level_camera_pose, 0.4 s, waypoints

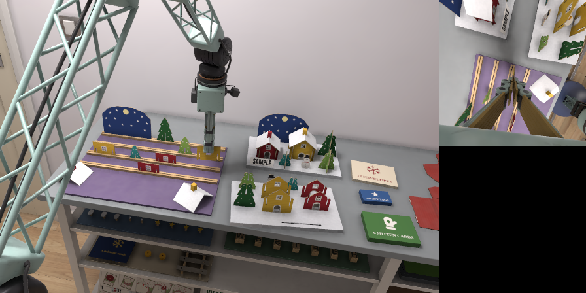R 3 737 1059, 0 100 1, -2 1 -100, 1. Camera 857, 3 57 82, 100 -5 0
R501684515500600501498501400001

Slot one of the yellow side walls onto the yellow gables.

R519677503500600500541500409000
